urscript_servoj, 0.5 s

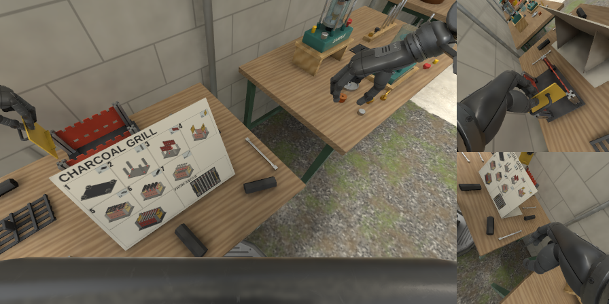R joints 106 69 -104 96 124 -65 -51, 440 -299 1103, 0 0 -100, 32 95 0, 40, tips 15 19 124, 23 74 126, 7 74 125, -10 41 67, -21 39 60. L joints 97 85 -102 72 128 -71 -74, 404 540 1039, 1 0 -100, -60 80 0, 0, tips 15 -41 125, 23 -54 126, 7 -54 125, -10 -43 56, -22 -42 51. Torso joints 380. Base. Head 0 58. Camera 60 2 1458, 53 0 -85, 0 -100 0
servoj([1.8493, 1.2073, -1.8125, 1.6839, 2.1600, -1.1357, -0.8930]) # right
rq_move(149) # right
set_thumb([0.015, 0.019, 0.124]) # right
set_index([0.023, 0.074, 0.126]) # right
set_middle([0.007, 0.074, 0.125]) # right
set_ring([-0.010, 0.041, 0.067]) # right
set_little([-0.021, 0.039, 0.060]) # right
servoj([1.6845, 1.4756, -1.7869, 1.2631, 2.2316, -1.2323, -1.2852]) # left
rq_move(255) # left
set_thumb([0.015, -0.041, 0.125]) # left
set_index([0.023, -0.054, 0.126]) # left
set_middle([0.007, -0.054, 0.125]) # left
set_ring([-0.010, -0.043, 0.056]) # left
set_little([-0.022, -0.042, 0.051]) # left
set_torso([0.380])
set_base([0.000, 0.000, 0.0000])
set_head([0.0013, 1.0132])

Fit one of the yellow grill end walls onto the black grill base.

servoj([1.8493, 1.2082, -1.8125, 1.6844, 2.1600, -1.1357, -0.8933]) # right
set_ring([-0.010, 0.041, 0.066]) # right
set_little([-0.021, 0.039, 0.059]) # right
servoj([1.6622, 1.4648, -1.7919, 1.2444, 2.2569, -1.2260, -1.3198]) # left
rq_move(254) # left
set_thumb([0.017, -0.059, 0.118]) # left
set_index([0.021, -0.045, 0.122]) # left
set_middle([0.006, -0.046, 0.121]) # left
set_ring([-0.011, -0.043, 0.056]) # left
set_base([0.000, 0.000, -0.0002])
